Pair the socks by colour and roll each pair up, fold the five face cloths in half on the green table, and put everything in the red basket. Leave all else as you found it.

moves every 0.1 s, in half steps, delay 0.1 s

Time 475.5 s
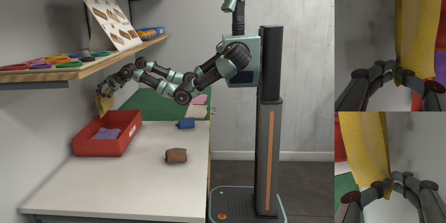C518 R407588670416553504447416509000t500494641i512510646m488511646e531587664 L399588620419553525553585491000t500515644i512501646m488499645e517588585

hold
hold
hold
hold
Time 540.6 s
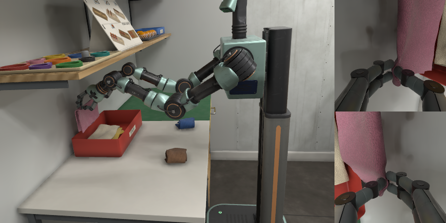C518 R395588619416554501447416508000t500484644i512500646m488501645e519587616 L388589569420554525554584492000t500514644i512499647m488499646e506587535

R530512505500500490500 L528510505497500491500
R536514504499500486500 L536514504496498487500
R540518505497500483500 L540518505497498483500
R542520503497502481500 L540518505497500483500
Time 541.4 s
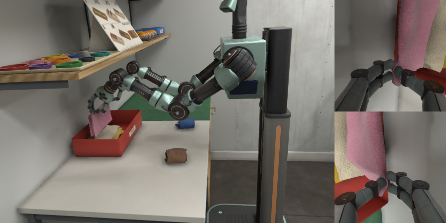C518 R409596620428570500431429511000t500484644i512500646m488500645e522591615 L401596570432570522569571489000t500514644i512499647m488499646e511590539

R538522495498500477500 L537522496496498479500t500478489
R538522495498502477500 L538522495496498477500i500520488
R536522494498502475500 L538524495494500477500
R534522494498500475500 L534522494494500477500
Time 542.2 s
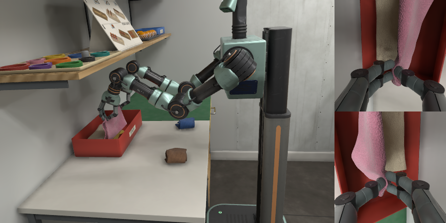C518 R423606618454589498412454513000t500484644i512500646m488500644e522591615 L416606568457589516588545486000t500514644i512499646m488499646e510589540

L504500499
hold
hold
hold
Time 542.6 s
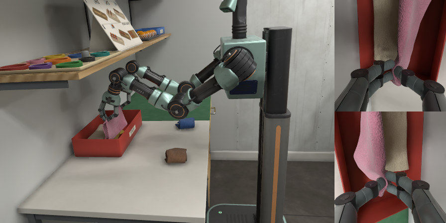C518 R424607619455589498411456514000t500484644i512500646m488500644e521590615 L416607568458589515589544486000t500514644i512499646m488499646e510589540

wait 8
R500502500 L500502500
R496508499500500502500 L498508502
R490518500501500504500 L489518502501500504500
R485526503501500506500 L484526501501500506500
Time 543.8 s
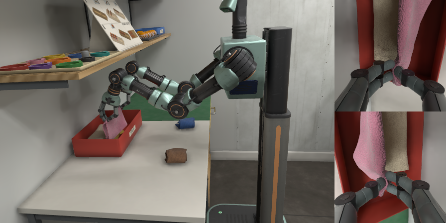C518 R423608619455589498411456514000t500484644i512500646m488500644e521590615 L416608569458589515589544486000t500514644i512499646m488499646e510588539

R479528504501500508500 L479530502503500509500
R477526504500500510500 L477526504504500511500
R475524504500498512500 L475524504504500511500
R475522504500498512500 L475522504504502511500
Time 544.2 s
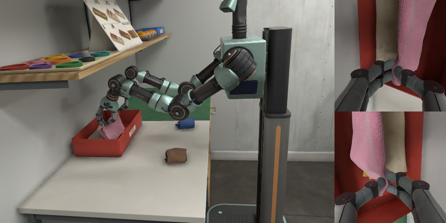C518 R419614619450587498414451513000t500484644i512500646m488500644e522591616 L411614569453587517586549487000t500514644i512499646m488499646e511590538

R475522504500500514500 L475522504502502513500
R475524504501500514500 L475526504501500514500
R477526504501500514500 L475524504501500514500
R475526504501500514500 L475524504504500513500
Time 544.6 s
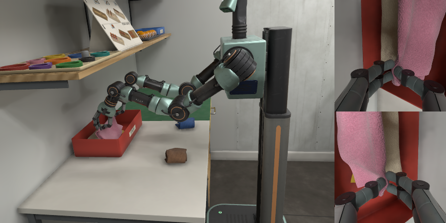C518 R412619620443582498419443513000t500484644i512500646m488500645e523593617 L405619570446582519581557487000t500514644i512499646m488499646e511591537

R475524504502500513500 L475524502504500513500
R473522505502500513500 L475524504501500514500
R473520505503500515500 L473522505501500514500
R473520503503500515500 L473518505501500514500
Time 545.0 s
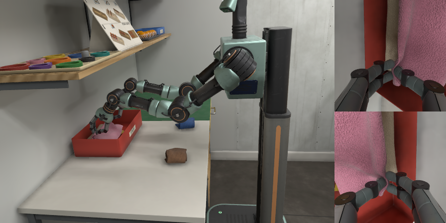C518 R406625621435576499424436512000t500484644i512500646m488500645e523593618 L398625571438576520576564488000t500514644i512499646m488499646e510591536

R473520503501500514500 L471518503503500515500
R473518505501500514500 L473520503503500515500
R477514504502500513500 L477516502502500513500
R481510503502500511500 L481510503500500510500
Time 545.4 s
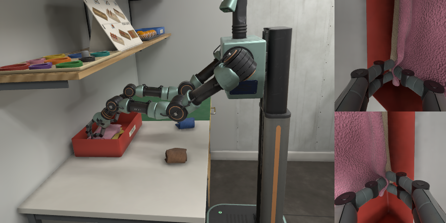C518 R400629622428569501431428511000t500484644i512500646m488500645e522591620 L392629572431569521569572489000t500514644i512499647m488499646e508589535

R487506502 L487504502501500506500
R494502501501500504500 L494502501501500504500
hold
R502500500500500502500 L502498498
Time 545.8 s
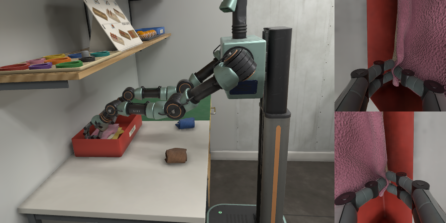C518 R396631623425566501435425510000t500484644i512500646m488500645e520589620 L388631573428565522565575490000t500514644i512499647m488499646e506587534

hold
hold
hold
R502494500t500522489 L502496498
Rt500516493i500490493m500493495 L502494498t500485493i500511493m500509494
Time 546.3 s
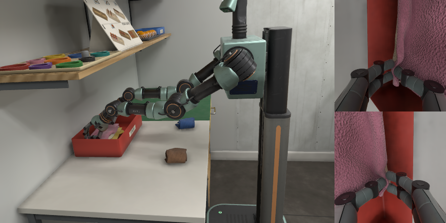C518 R396632623424565501435424510000t500484644i512500646m488500645e520589620 L388631573427565522565575490000t500514644i512499647m488499646e506587534

R502492500t500504499i500507499m500508500 L502492500t500497499i500494498m500493499
R502492500t500496502i500518501m500518502 L502492500t500506502i500483500m500483501
Rt500494502i500519501m500519502 Lt500508502i500481500m500482501
Rt500493502i500516501m500516502 Lt500510502i500483500m500485501
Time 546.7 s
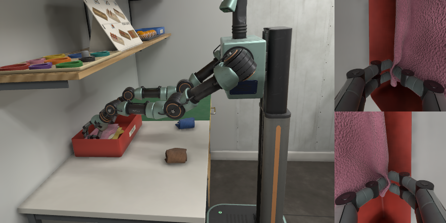C518 R396631623424565501435424510002t500485644i512504646m488504645e520589620 L388631573427565522565576490001t500513643i512495646m488495645e506586534

R504498499t500496501i500507500m500507501 L504496499t500504501i500493501m500493501
Rt500499500i500502500m500502500 Lt500501500m500498500
Ri500499500m500499500 Li500501500
Lm500501500
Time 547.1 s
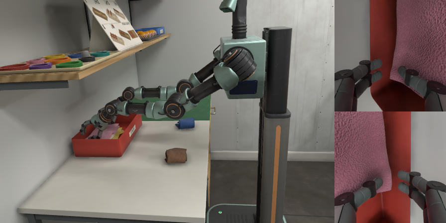C518 R396630623424565501435424510024t500479645i512521647m488521647e520589620 L388630573427565522565576490025t500522645i512479647m488479647e506586534

Li500501500
hold
R502494498 L502494498
R502490498 L502488498
R504478501 L501478496
R504468501 L501468494
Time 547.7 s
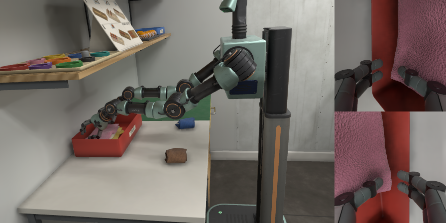C518 R395629623424565501435424510024t500479645i512520647m488520647e520589620 L388629573427565522565576490024t500521645i512480647m488480647e506586534

R511456498499502494500 L508456491499500496500
R521446496499502484500 L519448493497500485500
R534448494498502477500 L536450494496500477500
R546456492498502475500 L548456492494498475500
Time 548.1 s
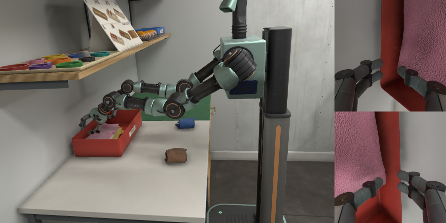C518 R398620623429571501430430511024t500479645i512520647m488520647e520588620 L390620572432570521570571489024t500521645i512480647m488480647e506586534

R554470491497502473500 L554470491493498472500
R554478491495500471500 L554478491495500471500
R554484491495500469500 L554484491495500469500
R556486492495500469500 L559488490495500469500
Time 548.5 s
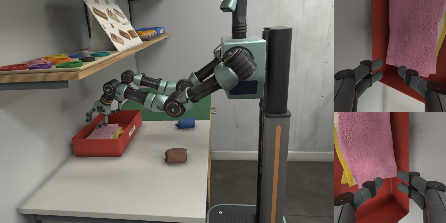C518 R409615621444583500418445514024t500479645i512520647m488520647e519588618 L401615570447583518582555487024t500521645i512480647m488480647e506585536

R559490490495500469500 L558488492495500471500
R554492491496500475500 L554494491494500475500
R544494494497500481500 L544494494495500481500
R531498495499500486500 L532496493499500486500
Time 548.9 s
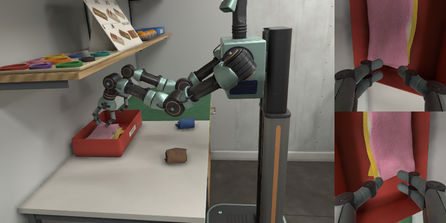C518 R421614619462592497409462515024t500479645i512520647m488520647e518586618 L413614568465593514592537485024t500521645i512480647m488480647e506585537

R517498497 L517498497499500492500
R509498497
hold
hold
